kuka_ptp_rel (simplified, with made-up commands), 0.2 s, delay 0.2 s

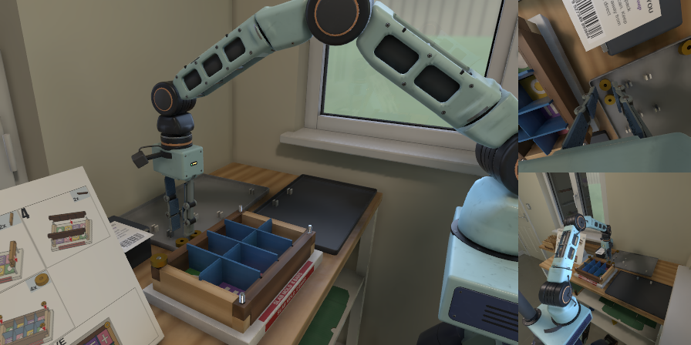R joints -20 50 -15 73 14 58 -80, 626 121 844, 0 1 -100, 99 -12 0, 33. Torso joints 302. Base. Camera 128 668 1237, 45 -82 -35, -87 -49 2

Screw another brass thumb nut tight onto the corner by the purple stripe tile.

PTP_REL {A1 0.14, A2 1.08, A3 0.24, A4 0.08, A5 0.14, A6 -1.21, A7 0.21}
